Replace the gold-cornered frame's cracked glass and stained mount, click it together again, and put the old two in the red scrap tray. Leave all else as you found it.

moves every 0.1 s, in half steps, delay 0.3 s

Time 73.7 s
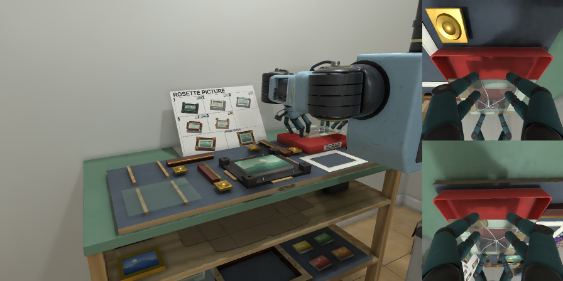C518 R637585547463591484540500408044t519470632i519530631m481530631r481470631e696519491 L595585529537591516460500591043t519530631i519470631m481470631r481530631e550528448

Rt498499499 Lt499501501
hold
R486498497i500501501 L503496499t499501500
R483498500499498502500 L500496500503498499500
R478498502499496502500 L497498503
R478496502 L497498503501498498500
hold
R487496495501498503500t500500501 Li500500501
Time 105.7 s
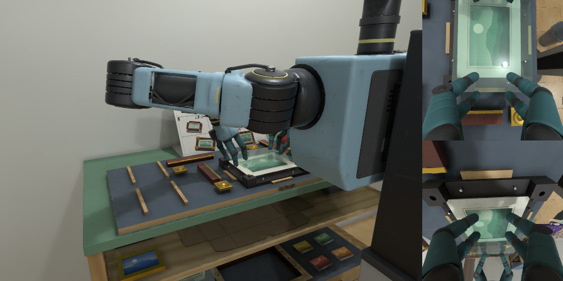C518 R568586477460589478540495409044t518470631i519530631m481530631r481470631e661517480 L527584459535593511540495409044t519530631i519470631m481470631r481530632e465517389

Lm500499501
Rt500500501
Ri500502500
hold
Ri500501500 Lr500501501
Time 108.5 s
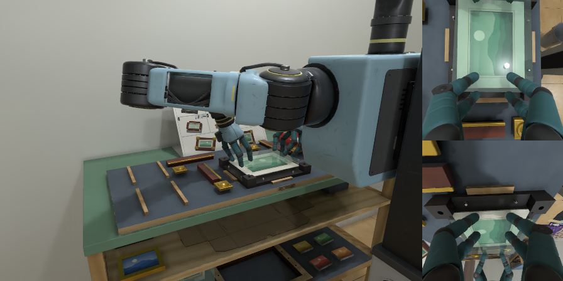C518 R566590478461590478540495409044t519470631i519530632m481530631r481470631e660518482 L524588460536593511540495409044t519530631i519470631m481470632r481530631e467519390

R497502497
Ri500500499 L510500502
R497500497
R497500497 L509500504
R498500495500500500500 L508504501501500496500
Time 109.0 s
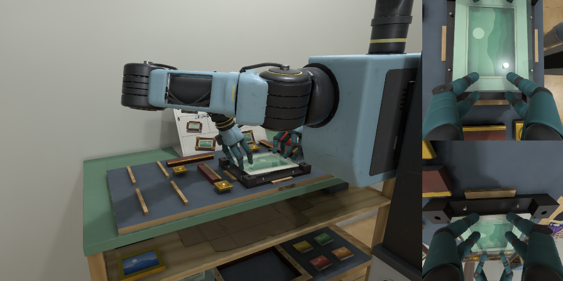C518 R566592478461589478540495409044t518470631i519530631m481530631r481470631e660519482 L525590460536593511540495409044t519530631i519470631m481470631r481530631e467519390

R496500494501500498500t500499501 L506506500502500494500
R496500494501498496500 L506510500503500493500
R495500496501498496500i500501501 L506508500503500493500
L506506502
R494502498
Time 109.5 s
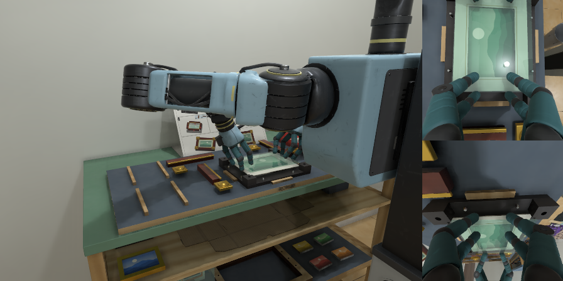C518 R566591478463590479540495409044t519470631i519530630m481530631r481470631e660519482 L525591460538592512541495409044t519530631i519470631m481470631r481530631e467520390

R494502498
L505502504
R494502498
R494502498500500500500t500498500 L505502504503500499500m500497500
R494502498504500501500 L506502502506500500500m500497501
R495502496507500505500 L506502500508500501500m500496501
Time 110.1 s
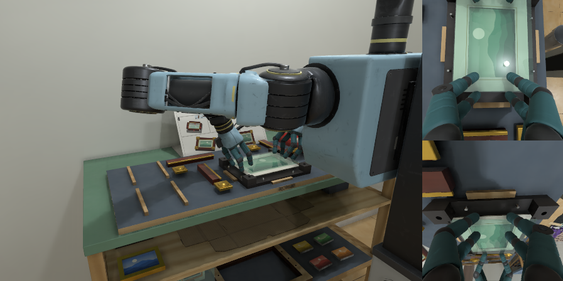C518 R566592479464591479541495409043t519471631i519531631m481530631r481470631e659518482 L525591460539591512540495409044t519530631i519470631m481471631r481531631e467521389

R496502494t499497501i500499501 L507504498508500501500r500499500
R496504494
R496504494501500503500 Lm500495501
Rt499497500
hold
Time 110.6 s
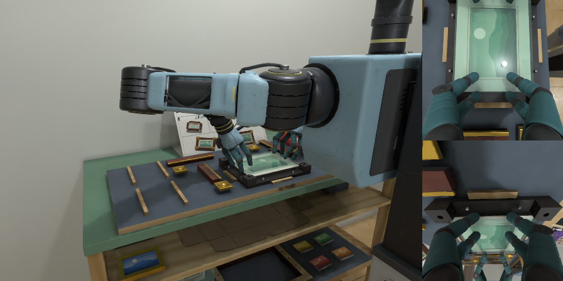C518 R566592479463591483541499409044t519470631i519530632m481530631r481470631e659518482 L524592460538591516541500409044t519530631i519470631m481471631r481530631e466521388

Ri500500499
hold
Rt499499500
hold
Rt500497501i500503501m500502500r500498500 Lt500502500i500498500m500494501r500501500
R497502497 L504504501m500493501
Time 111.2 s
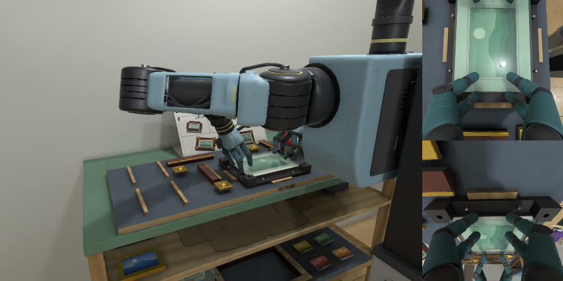C518 R566592479463591483541500409044t518469631i519529631m481530631r481470631e659518482 L525592460537591516541500409044t519530631i519470631m481470631r481530631e466521388

R501504498i500504501 L501506498r500502501
R504506500 L497506497m500493502
R508508501 L495508496m500493502r500502501
R508508501 L494508498m500493501
Lm500496500r500502500
Rt500501500i500499500 L499500497m500502499r500500499
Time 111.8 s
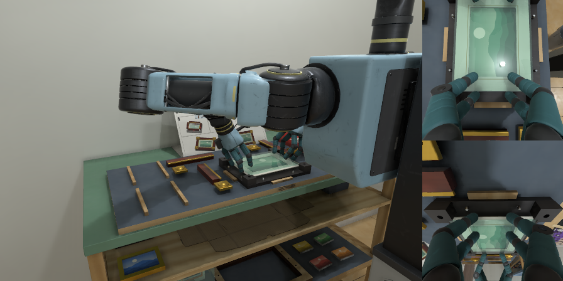C518 R567592479462591483541500409047t518468631i519531631m481532631r481468631e660518482 L524592460538591517540500409047t519532631i519468631m481467632r481531631e466521387

Lm500504499
Lm500504499
hold
hold
hold
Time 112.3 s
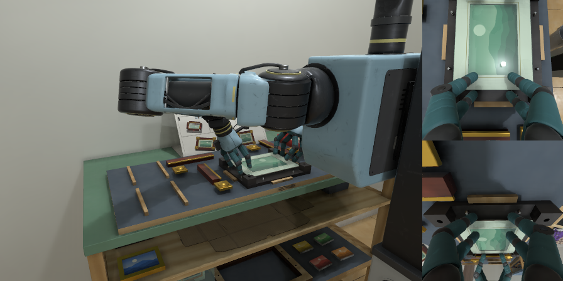C518 R567593479462591483541500409049t518467632i519532631m481532631r481468631e661519482 L523593460538591517540500409047t519532631i519468631m481466631r481532631e466522387

hold
hold
L499500497
R501500498
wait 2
R501484498 L501488498
R504468500500498500500t500502500i500498500m500499500r500501500 L501476498i500501500
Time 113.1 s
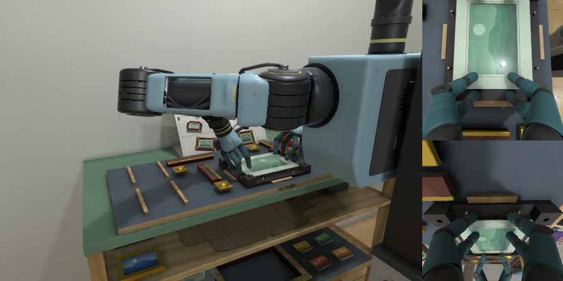C518 R567593479462591483541499409048t518467632i519532631m481532631r481468631e661519482 L523593460538591517540500409047t519532631i519468631m481468631r481532631e466522386

R526450504504486500500t500505499i500493499m500493499r500507499 L494458498499504502500t500496500i500506499m500506499r500494499
R555444512510472497500t500501500i500499500m500499500r500501500 L488450498500512504500t500498500i500502500m500502500r500498500
R587456520513454494500t500504499i500494499m500494499r500506499 L479454499503532510500t500497500i500505500m500505500r500495500e501482503
R611476529515442493500t501500500i500501500m500501500r500499500 L475468499507552515500t500500501i500499501m500499501r500501501e506480513
R623492532518434492500t501500500e567502463 L468484499507568520500i500499500
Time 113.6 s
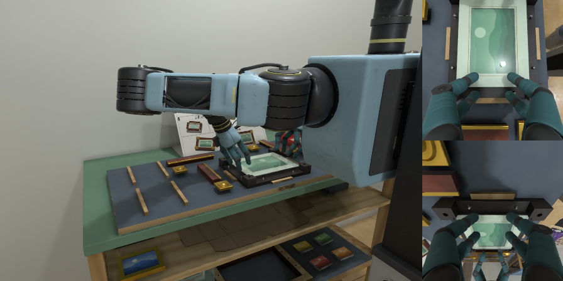C518 R571586480464591482547501412041t518471631i519528631m481528631r481472631e665517480 L522588459538591516538500408042t519530631i519471631m481471630r481529630e465520385

R628498534518430492500t500499500 L462492498509574523500i500498500
R631498533521430491500 L458496497509576523500r500501500
R632500531521430491500i500501500 L456498496509576523500
R630500530521430491500 L456500496509576523500
R631500533521430489500 L458500497507576522500
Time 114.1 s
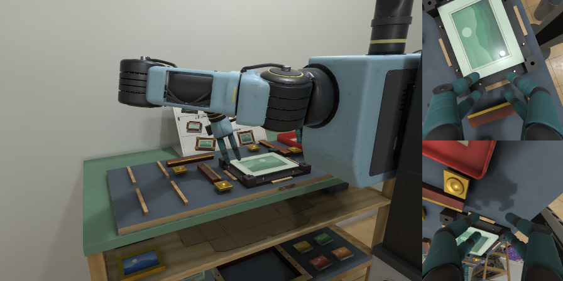C518 R596583487476595481581509442042t519471631i519529631m481529631r481471631e680517472 L515584459530595505493508401043t519530632i519471631m481471631r481529631e466517388

R631500533519430488500 L458500497507576522500
R632500531519430488500 L456498496509576523500
R630500530519430490500 L459500495509576523500
R630500530521430491500 L462502494509576523500e501494503
R626506529521430491500 L464510495507570522500e500494500
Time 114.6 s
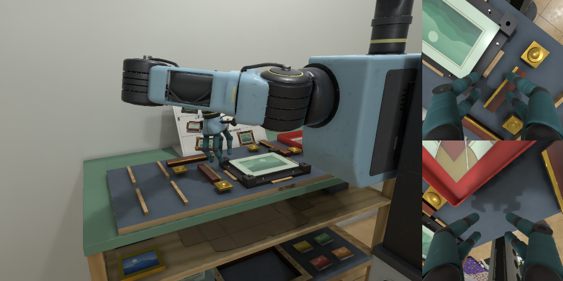C518 R623584494490599487599509490042t519471631i519529631m481529631r481471631e693521460 L505584459515599498440508420043t519530632i519470631m481470631r481530631e467517390

R616514527519434490500 L467518496508558518500e501494498
R585526519514454490500 L475526497506538513500e500504500
R551532511508474495500 L486528497
R522526504 L493520497
hold
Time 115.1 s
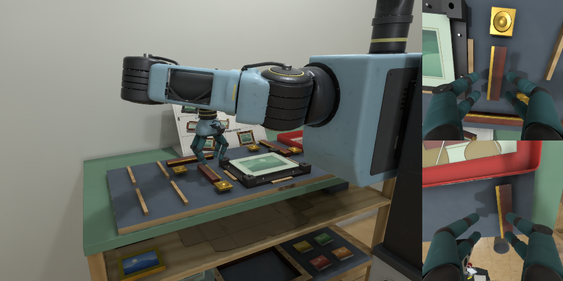C518 R648586501498600498593502536042t519471631i519529631m481529631r481471631e701526446 L498586458501600500410501457043t519530632i519470631m481470631r481530631e467516389

R503504499501500498500 L499504497500500500500
hold
hold
hold
hold
hold
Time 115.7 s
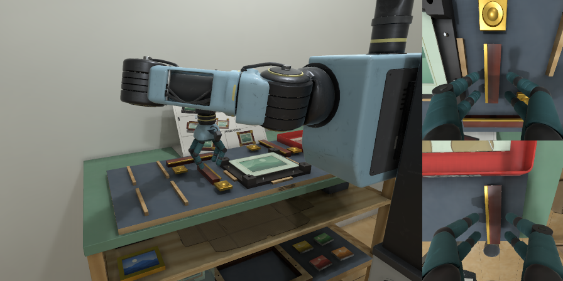C518 R651589502500600500592500540042t519471631i519529631m481529631r481471631e702526445 L497589458500600500409500459043t519530632i519470631m481470631r481530631e467517389

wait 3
R499498497 L499498497
hold
hold
R500506496 L499508497
R500516496 L499518497
R502528494500498500500 L500530496500502500500
R501534496 L500534496
R501534496 L500534496
R501528496 L501528498
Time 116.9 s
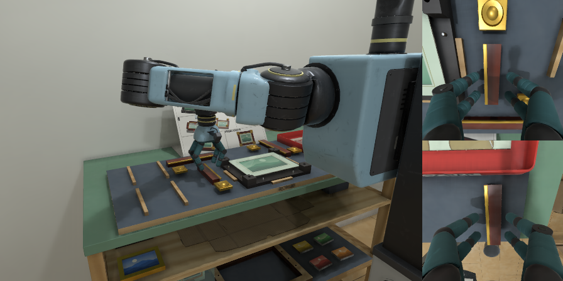C518 R651592501500600500591500541042t519471631i519529631m481529631r481471631e702526445 L497592458500600500409500460043t519530632i519470631m481470631r481530631e467518390

L501518498
R501508498
hold
R499500497t500506500i500494500m500494500r500506500 Lt500493500i500506500m500506500r500494500
Rt500512500i500488500m500488500r500512500 Lt500487500i500512500m500513500r500488500
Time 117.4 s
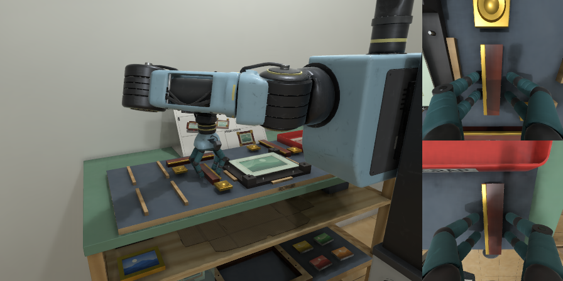C518 R652597501500600500591500541042t519471631i519529631m481529631r481471631e702526446 L497597458500600500408500460043t519530632i519470631m481470631r481530631e467520391

Rt500509500i500491500m500491500r500509500 Li500512500m500512500r500488500
Rt500504499i500493499m500493499r500507499 Lt500496498i500506498m500507498r500494498
Rt500508497i500486495m500486495r500513495 Lt500491496i500514495m500514495r500486495
Rt500513495i500478491m500478491r500521491 Lt500485493i500523491m500523490r500478491
Rt500513495i500478491m500478491r500521491 Lr500478491
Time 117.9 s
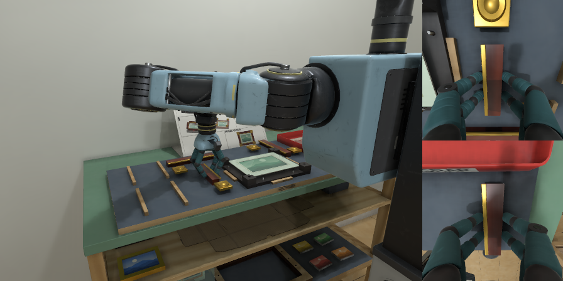C518 R651597501500600500591500541029t519478631i519523631m481523631r481478631e702526446 L497597458500600500408500460028t519522631i519477631m481478632r481522631e467520390

hold
Rr500520492 Li500523491
Lr500479492
hold
hold
R501484498 L499496497
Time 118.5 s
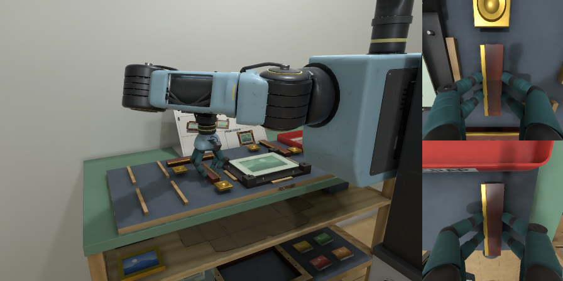C518 R651597501500600500591500541026t519479630i519521631m481521631r481479630e702526446 L497597458500600500408500460026t519520630i519478631m481479631r481521631e467520390

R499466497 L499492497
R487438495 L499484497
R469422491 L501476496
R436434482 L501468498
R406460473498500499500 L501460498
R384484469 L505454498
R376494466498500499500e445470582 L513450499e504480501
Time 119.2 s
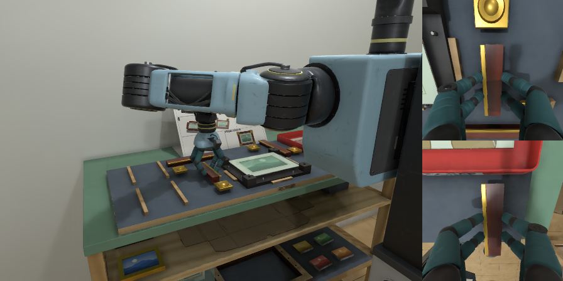C518 R647586500500600500591500541026t519479630i519521631m481521631r481479630e701525446 L497594458500600500408500460026t519520630i519478631m481479631r481521631e467519390

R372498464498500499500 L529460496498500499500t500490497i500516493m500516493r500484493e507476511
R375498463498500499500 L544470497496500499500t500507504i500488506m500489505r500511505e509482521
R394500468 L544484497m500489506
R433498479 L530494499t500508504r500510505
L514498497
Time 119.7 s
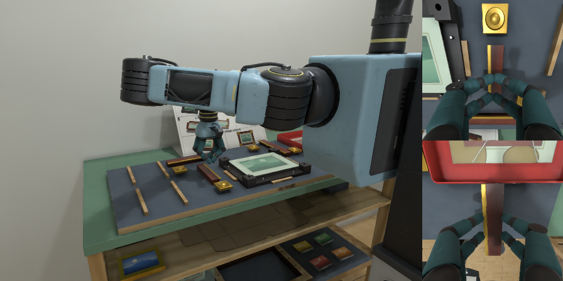C518 R624584494501600499591499541026t519479630i519521631m481521631r481479630e690519463 L500585458500600500408500460000t519508626i519496625m481494626r481506626e467515390

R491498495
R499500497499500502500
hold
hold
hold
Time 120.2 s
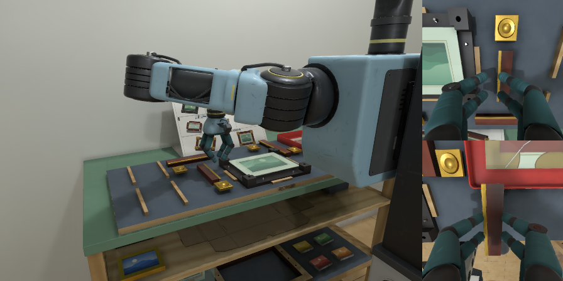C518 R613584491501600498591500541026t519479630i519521631m481521631r481479630e684518468 L505584457500600499408500460017t519517631i519484631m481484631r481517631e468515392

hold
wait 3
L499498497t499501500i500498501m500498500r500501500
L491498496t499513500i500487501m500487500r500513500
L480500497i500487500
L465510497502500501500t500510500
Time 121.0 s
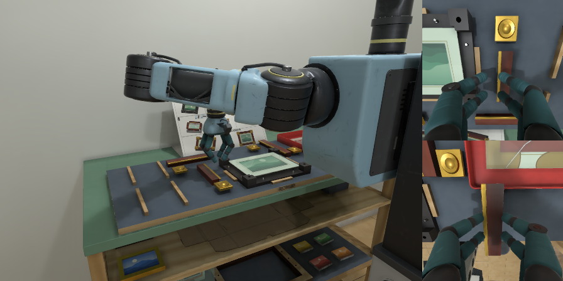C518 R613584491501600498591500541026t519479630i519521631m481521631r481479630e684518468 L504584458500600499408500460017t519517631i519483631m481483631r481517631e468515392

L456520496
L465526497i500498500
L477526498502500501500
L490518498
hold
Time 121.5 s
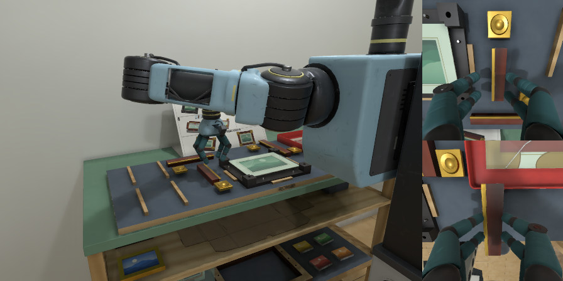C518 R613584491501600498591500541026t519479630i519521631m481521631r481479630e684518468 L499586457500600499408500460042t518530631i519471631m481471631r481529631e467517389

L501502498
hold
hold
hold
hold
hold
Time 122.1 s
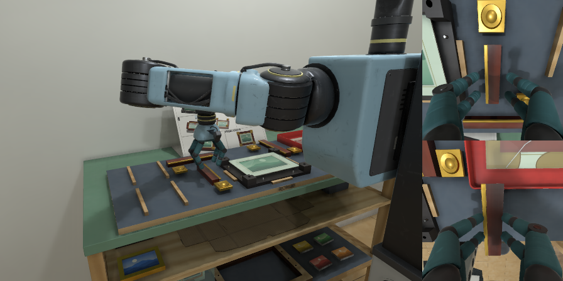C518 R613584491501600498591500541026t519479630i519521631m481521631r481479630e684518468 L497589457500600500408500460043t518530631i519470631m481471631r481530631e467518389

hold
L501508498
L499516497
L499528497
L500536496
L500534496
L499528497
L501516498
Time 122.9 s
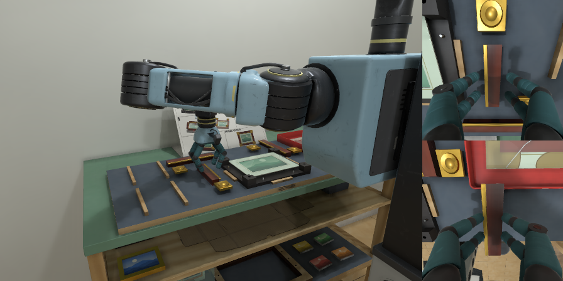C518 R613584491501600498591500541026t519479630i519521631m481521631r481479630e684518468 L497593457500600500408500460043t518530631i519470631m481471631r481530631e467519389

L501508498
hold
Lt500494500i500506500m500506500r500494500
Lt500488500i500512500m500512500r500488500
Lt500491500i500509500m500509500r500491500
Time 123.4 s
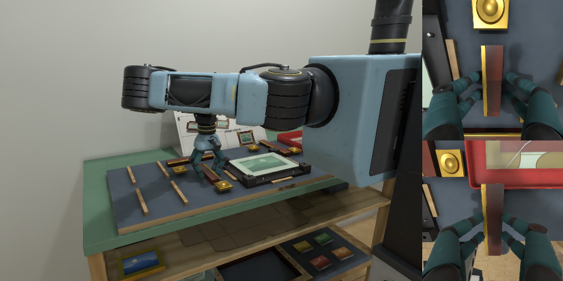C518 R613584491501600498591500541026t519479630i519521631m481521631r481479630e684518468 L497597457500600500408500460043t518530631i519470631m481471631r481530631e467521390

Lt500496499i500507498m500507498r500493498
Lt500491497i500515495m500515495r500485495
Rt500511496 Lt500485494i500523491m500523490r500477491
Lm500523491
hold
hold
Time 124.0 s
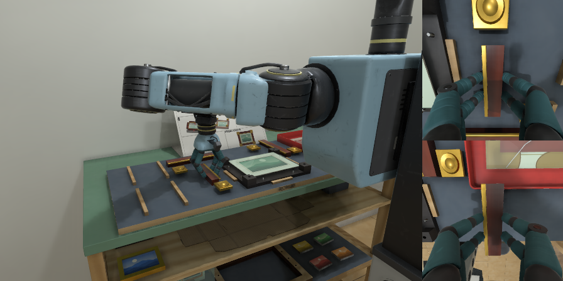C518 R613584491501600498591500541026t519479630i519521631m481521631r481479630e684518468 L497597457500600500408500460026t518521631i519478631m481479631r481521631e467521390

R483498494 L501486498
R462498488 L501470498
R429498479 L507444498e501476498
R398500470498500499500 L518426498e504466501
R376500466 L550436498498500499500
R367500462498500499500 L582458497494500498500
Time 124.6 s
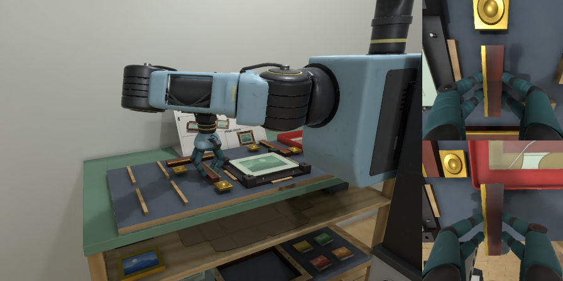C518 R609584490501600498591500541026t519479630i519521631m481521631r481479630e680516472 L497594457500600500408500460026t518521630i519478631m481479631r481521631e467519389

R365498462497502501500e369490547 L603480498493500497500
R371500462497502501500e371492535 L605494499493498497500
R396504469e393498522 L584504498
R428508477499500502500e423502511 L557508496
R460508487 L531508497
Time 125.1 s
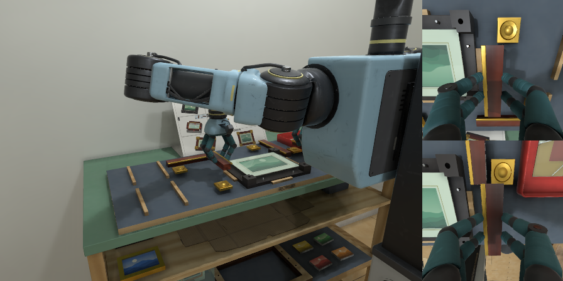C518 R581584483503600496591499541026t519479630i519521631m481521631r481479630e654514483 L512584457501600497409499460026t518521630i519478631m481479631r481521631e470514397

hold
hold
hold
R501498498
L501498498
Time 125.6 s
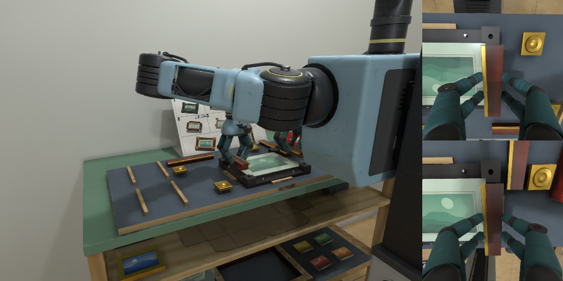C518 R571586480502600495591500541026t519479630i519521631m481521631r481479630e644514484 L520586457501600496409500459026t518521630i519478631m481479631r481521631e472515401

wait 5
R503500499
hold
hold
R503498499
hold
hold
hold
R501506498 L501506498500502500500
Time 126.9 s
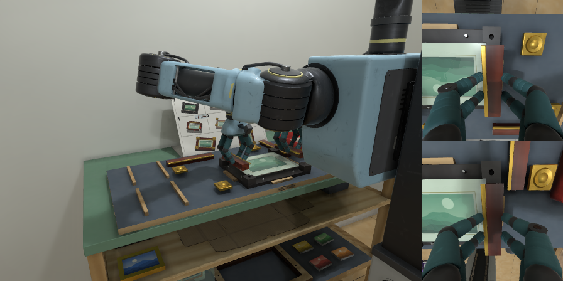C518 R571586480502600496591500541026t519479630i519521631m481521631r481479630e645514484 L520586457502600496409500459026t518521630i519478631m481479631r481521631e472515401

R503512497 L503512499
R503518497498500499500 L503518499
R503518497 L503518499501502498500
R503512499 L502512501
R500506500 L499506502
R500502500 L499502502500500500500
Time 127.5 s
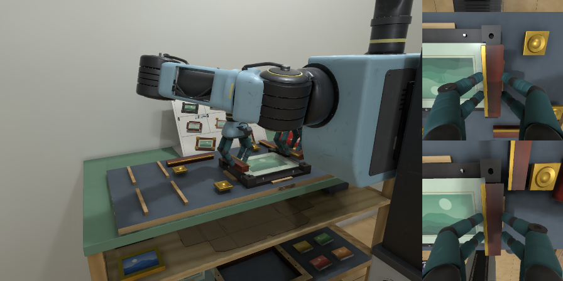C518 R571588480502600495591500541026t519479630i519521631m481521631r481479630e644515484 L520588457502600496408500460026t518521630i519478631m481479631r481521631e472516402

R499500502 L499500502
R500502500504500501500 L500502500502500501500
R501506498506500502500 L501504498506500502500
R501508498507500503500 L501508498507500503500
R503508499507500503500 L501508498507500503500
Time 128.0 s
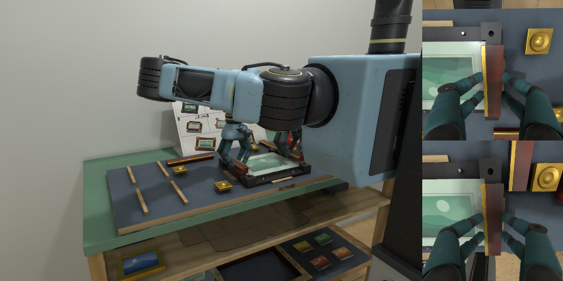C518 R571590480502600496591500541026t519479630i519521631m481521631r481479630e644516484 L520589458502600496408501460026t518521630i519478631m481479631r481521631e472516402

R503508499t500511498m500478491 L501508498
R503508497 L501508498
R501506496 L503506499
R500504496 L504504500
R500504496 L504504500
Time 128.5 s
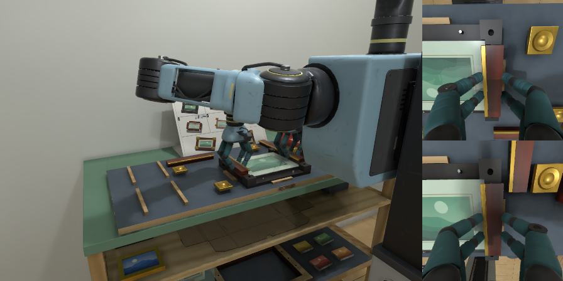C518 R571591480501600499591500541026t519478631i519521630m481521630r481479631e645516484 L520591458501600500408501460026t518521630i519478631m481479631r481521631e472517401

R499506497 L503506497
hold
R501502498
L501500498
hold
